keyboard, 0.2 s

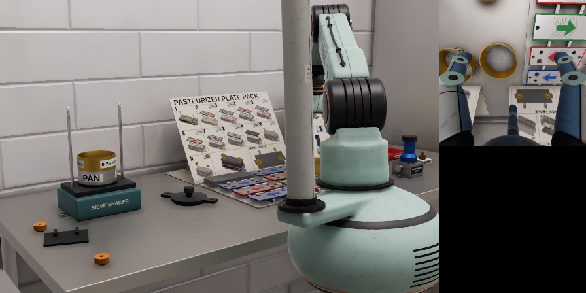R 316 335 1799, 0 100 -2, -99 0 -10, 142, tips 0 -82 147, 71 41 146, -71 41 146. Base. Camera 460, 0 20 98, 100 0 0

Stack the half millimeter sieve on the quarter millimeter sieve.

> d21 f3 w20
